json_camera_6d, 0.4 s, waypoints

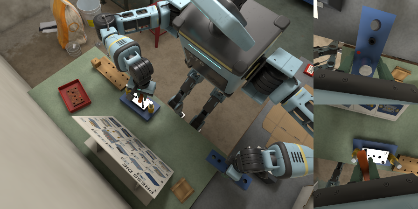R -66 -35 881, -4 44 90, -96 -28 9, 15. L 313 283 827, -5 45 89, -63 68 -38, 56. Base. Camera 938, 4 -44 -89
{"right": {"position": [-0.066, -0.035, 0.881], "rotation": [-0.293, 0.851, -0.436, -0.955, -0.282, 0.092], "gripper": 0.015}, "left": {"position": [0.313, 0.283, 0.827], "rotation": [0.772, 0.584, -0.250, -0.633, 0.676, -0.376], "gripper": 0.056}, "base": [0.000, 0.000, 0.000]}

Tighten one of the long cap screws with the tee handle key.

{"right": {"position": [-0.066, -0.036, 0.884], "rotation": [-0.294, 0.850, -0.437, -0.955, -0.282, 0.093], "gripper": 0.000}, "left": {"position": [0.313, 0.277, 0.819], "rotation": [0.772, 0.584, -0.250, -0.633, 0.675, -0.379], "gripper": 0.046}, "base": [0.000, 0.000, 0.000]}
